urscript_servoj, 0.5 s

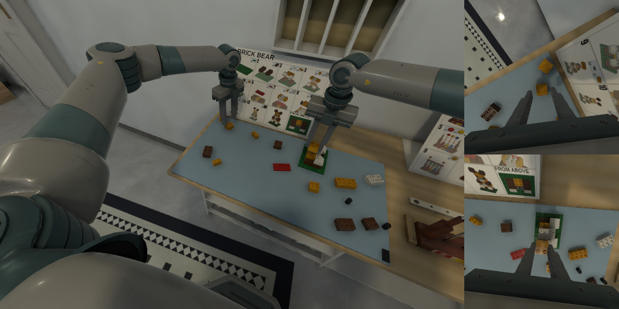R joints 96 15 -100 81 -83 82 70, 663 -25 107, 0 0 -100, -7 -100 0, 30. L joints 91 40 -100 74 93 -81 -75, 717 334 58, 0 0 -100, 94 -33 0, 48. Torso joints 577. Camera 127 35 580, 59 29 -75, 43 -90 0
servoj([1.6764, 0.2567, -1.7536, 1.4224, -1.4521, 1.4290, 1.2168]) # right
rq_move(194) # right
servoj([1.5837, 0.7039, -1.7457, 1.2998, 1.6244, -1.4094, -1.3169]) # left
rq_move(159) # left
set_torso([0.577])

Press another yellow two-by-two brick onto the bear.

servoj([1.6717, 0.2712, -1.7506, 1.4406, -1.4549, 1.4273, 1.1489]) # right
rq_move(254) # right
